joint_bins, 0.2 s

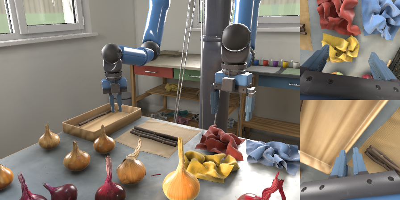R joints -10 21 82 0 -103 -39, 555 -129 95, 0 1 -100, -75 66 1, 18. L joints 15 21 95 0 -115 -15, 531 333 162, 0 0 -100, 0 100 0, 94. Torso joints 696. Base. Camera 1262 589 452, -75 -58 -31, -60 80 -3

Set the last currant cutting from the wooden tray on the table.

136 128 128 123 130 141 48 128 128 128 128 128 128 255 128 128 128 128
